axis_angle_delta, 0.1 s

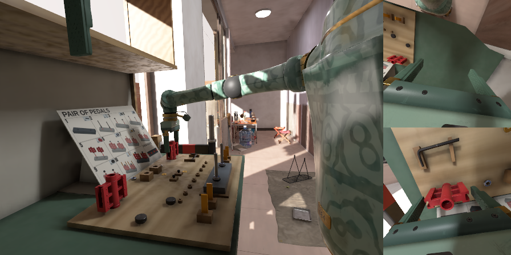R 611 -471 872, 0 0 -100, 3 100 0, 110. L 460 268 1141, 0 0 -100, 0 100 0, 110. Base. Camera 299 397 1078, 24 -96 -13, -97 -24 -5

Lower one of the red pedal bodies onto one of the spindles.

right position: -0.1 0.0 0.0; gripper: 7.0
base: 0.0 0.0 0.0
